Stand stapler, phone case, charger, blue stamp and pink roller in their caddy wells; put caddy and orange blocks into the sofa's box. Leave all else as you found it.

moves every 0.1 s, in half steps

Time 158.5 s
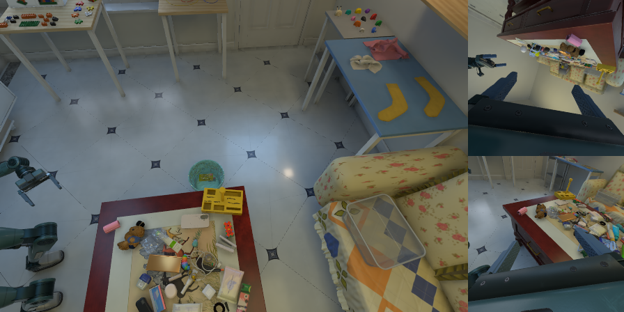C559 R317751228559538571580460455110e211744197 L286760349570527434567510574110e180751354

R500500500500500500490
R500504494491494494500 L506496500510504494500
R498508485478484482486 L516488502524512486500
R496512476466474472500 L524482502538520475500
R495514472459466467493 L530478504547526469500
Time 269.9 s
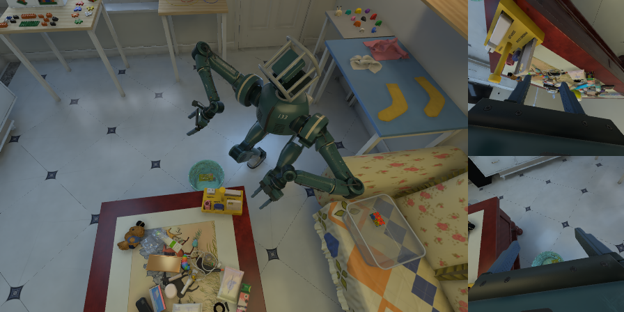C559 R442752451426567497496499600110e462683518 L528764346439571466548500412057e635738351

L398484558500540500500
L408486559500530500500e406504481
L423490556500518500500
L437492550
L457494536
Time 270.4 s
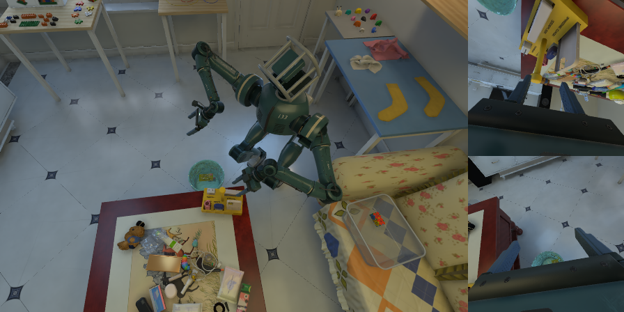C559 R442752451426567497496499600110e462683518 L506761360432571482526500403057e611740346

L481496518
hold
L500500500
hold
L488510499
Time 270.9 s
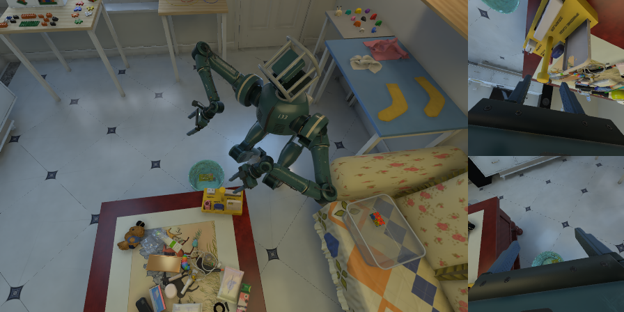C559 R442752451426567497496499600110e462683518 L502761364432571482526500404057e607740346

L467528493499502502500
L453538492
L453536492
L458528493
L463520492
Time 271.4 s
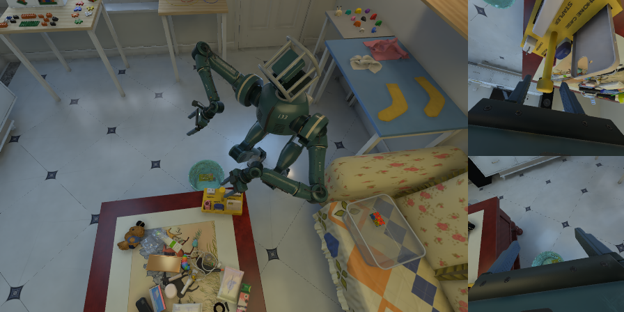C559 R442752451426567497496499600110e462683518 L491769362432571482525500403057e599745348

L473512493
L487504495
hold
hold
L500500500499498502460
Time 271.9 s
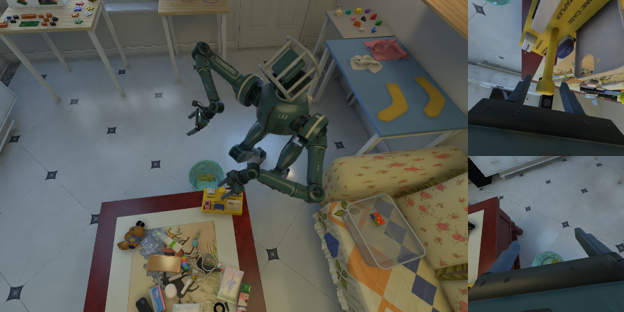C559 R442752451426567497496499600110e462683518 L488770361432571482526500403056e596745349

L500500500499498502460
L500500500500500500463
hold
hold
hold
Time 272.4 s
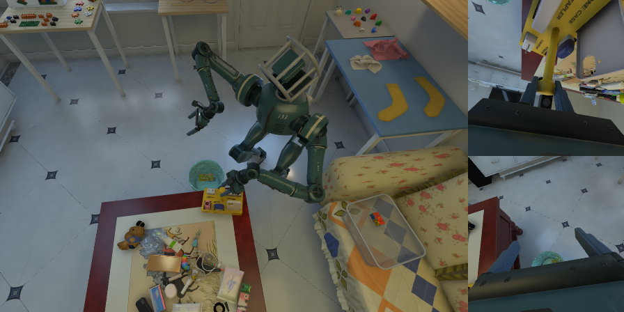C559 R442752451426567497496499600110e462683518 L488770361431570482526500403031e596746349

hold
hold
L500480500
L502458501
L502434501
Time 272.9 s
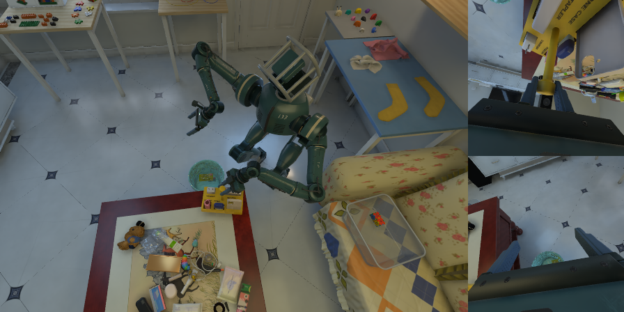C559 R442752451426567497496499600110e462683518 L488765361432571482526500403031e596744348

L508424494
L526426472499496502500
L549436449499492502500e546466489
L566448439500484500500e563470490
L578454438500478500500e564474494
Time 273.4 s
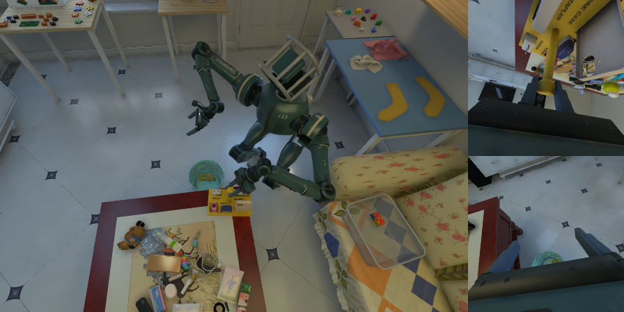C559 R442752451426567497496499600110e462683518 L500748350434571476534500406031e603735346

L586462442500474500500e569480497
L589464445499472502500e576484501
L594470448500470500500e577484506
L598474449500470500500
L599476454500470500500
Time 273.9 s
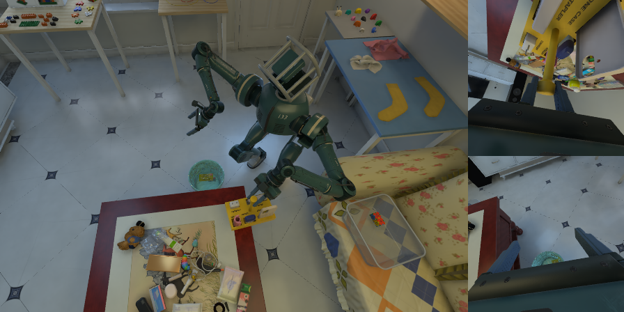C559 R442752451426567497496499600110e462683518 L523740336441571461556500417031e624730347

L600478456500468500500
L602480459500468500500
L603480461500468500500
L605484463500468500500
L606484466500468500500
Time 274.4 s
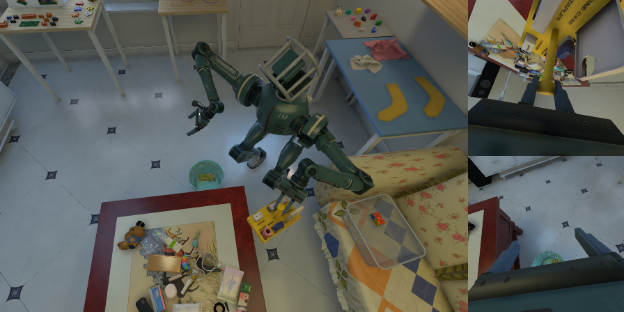C559 R442752451426567497496499600110e462683518 L554735324457571444580500440031e644727354

L608488468500468500500
L610488469500468500500
L608490473500468500500
L608490475500468500500
L610492475500468500500
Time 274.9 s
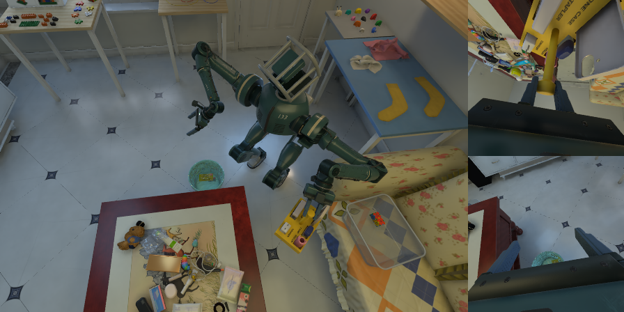C559 R442752451426567497496499600110e462683518 L584732316476571434594500467031e662725367

L611492478500466500500
L610494481500466500500
L610496481500468500500e542498554
L612498484500468500500
L613500486500468500500
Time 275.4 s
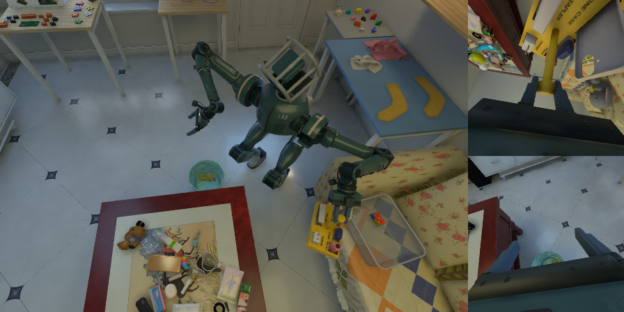C559 R442752451426567497496499600110e462683518 L614731311498571429600500497031e675723383

L613500488500468500500
L612502492500470500500
L611504494500470500500e524502552
L611506496500470500500
L612508498500470500500
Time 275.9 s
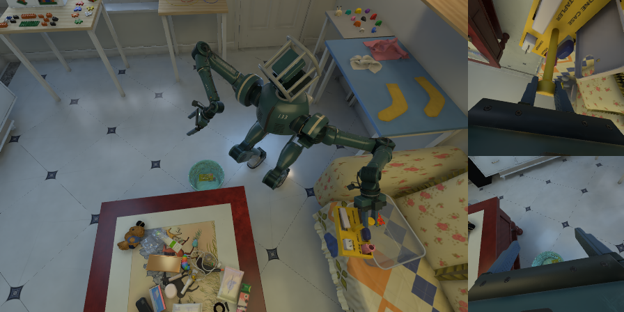C559 R442752451426567497496499600110e462683518 L645733309518571432597500526031e682722398

L611510502500470500500
L610512506500470500500
L609514510500472500500
L608518514500474500500e508506539
L605522519502476501500e507508537
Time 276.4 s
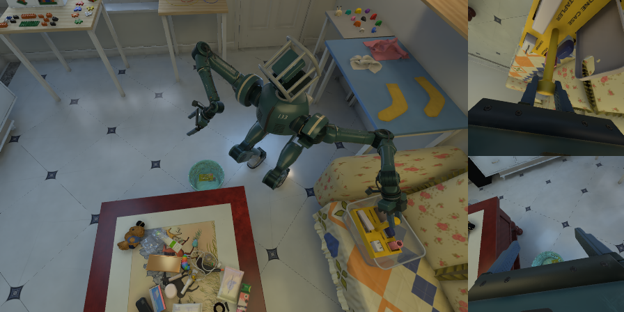C559 R442752451426567497496499600110e462683518 L676738311535571439587501550031e685721410

L597526523502482501500e506510539
L590526528500488500500
L575528528
L557526527500498500500
L530516518500498500500
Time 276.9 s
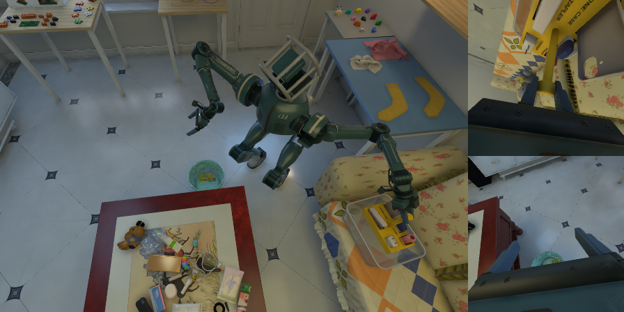C559 R442752451426567497496499600110e462683518 L696746318540571442582500557031e686724422

L509504506
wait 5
L498496499
hold
hold
hold
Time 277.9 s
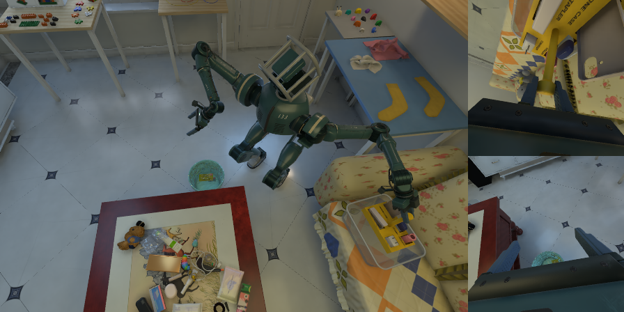C559 R442752451426567497496499600110e462683518 L696746318540571442582500557031e686724422

L499516502
L499536504
L501552504
L501558502
L498564499e499522504
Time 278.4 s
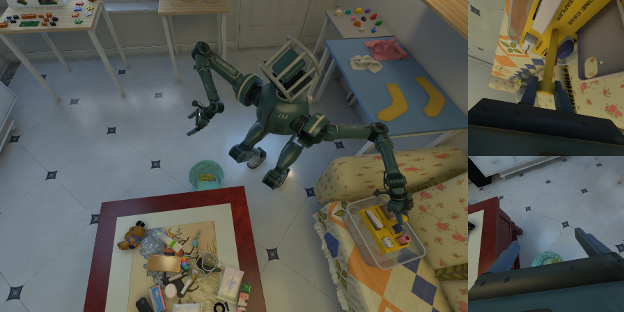C559 R442752451426567497496499600110e462683518 L697756318540571442582500557031e686727424

L498564501
L499566502
L499566502
L500564500
L500560500
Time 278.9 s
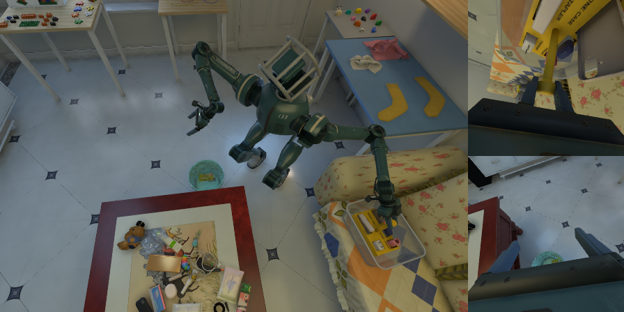C559 R442752451426567497496499600110e462683518 L696775318540571442582500557031e686732425

L499552502e499520498
L498542501e499518498
L498530501e499512498
L500522500e499506496
L500520500e499506496
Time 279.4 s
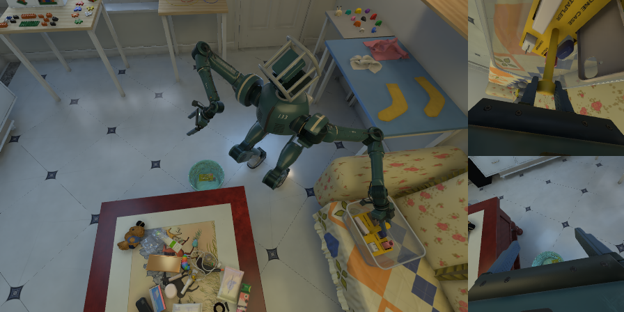C559 R442752451426567497496500600110e462683518 L696786318540571442582500557031e685736424

L499518502e499510498
L498510501
hold
hold
L500502500499500502521
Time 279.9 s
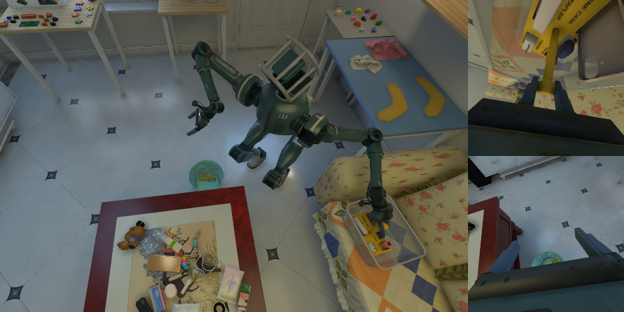C559 R442752451426567497496499600110e462683518 L696789318540571442582500557031e685737424

hold
hold
hold
hold
hold
L494488509
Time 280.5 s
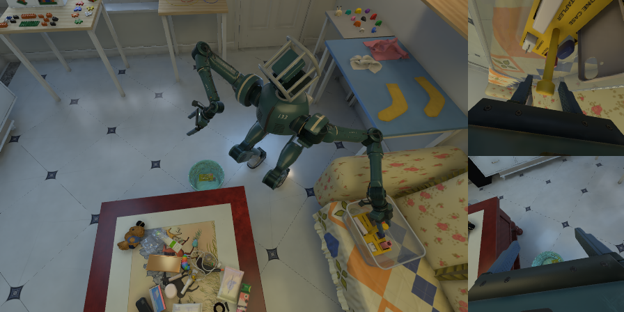C559 R442752451426567497496499600110e462683518 L696789318540571442582501557052e685737424

L486466523
L477448533500500500511
L469438533
L461428531502500501529
L456418528e500480516
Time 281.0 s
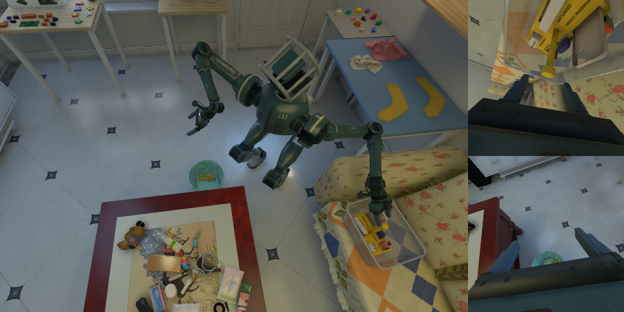C559 R442752451426567497496499600110e462683518 L689775326539571442582501557072e685732431

L450412526500500500538
L448412526
L459432520
L481468509
hold
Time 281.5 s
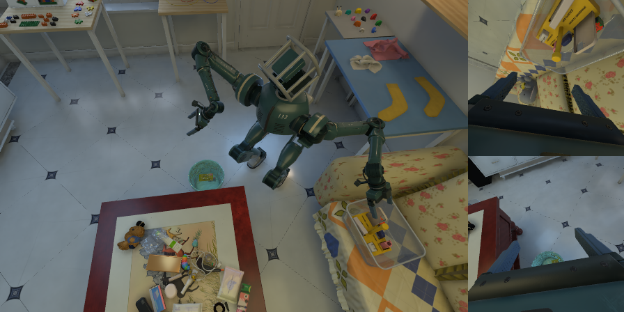C559 R442752452426567497496499600110e462683518 L678756332540571442582501557110e685727433

hold
hold
hold
L502502499
hold
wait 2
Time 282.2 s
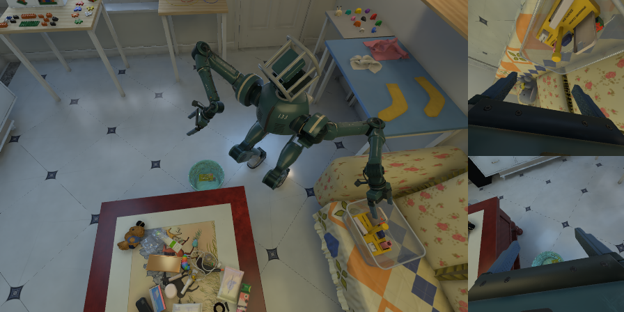C559 R442752451426567497496499600110e462683518 L679756331539571442582501557110e685727433

hold
hold
hold
hold
hold
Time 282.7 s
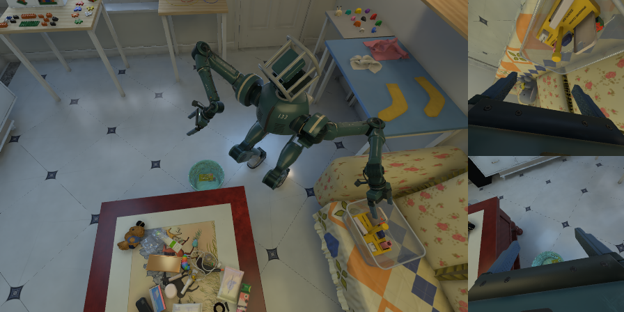C559 R442752451426567497496499600110e462683518 L679756331539571442582501557110e685727433

done
